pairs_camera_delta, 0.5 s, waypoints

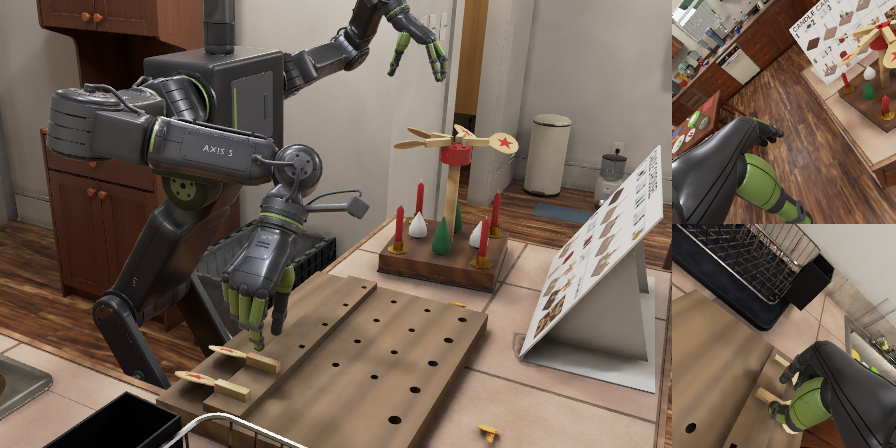R -91 146 884, -2 93 37, -45 32 -83, 14, tips 15 26 125, 15 68 126, 6 43 74, -10 40 66, -21 39 60. L 187 -355 1564, -3 93 37, -91 -18 37, 96, tips 15 12 123, 21 -106 124, 4 -106 125, -13 -107 122, -28 -104 102. Base. Camera 563, 3 -93 -37

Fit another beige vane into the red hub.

R: position x=-4 y=+16 z=+2 rotation rx=-0.2 ry=+0.1 rz=+0.0 grip=+1 thumb thumb_x=+0 thumb_y=+0 thumb_z=+0 index index_x=+0 index_y=+0 index_z=+0 middle middle_x=+0 middle_y=+0 middle_z=+0 ring ring_x=+0 ring_y=+0 ring_z=+0 little little_x=+0 little_y=+0 little_z=+0 | L: position x=+0 y=+0 z=+0 rotation rx=+0.0 ry=+0.0 rz=+0.0 | base forward=+0 left=+0 turn_left=+0.0
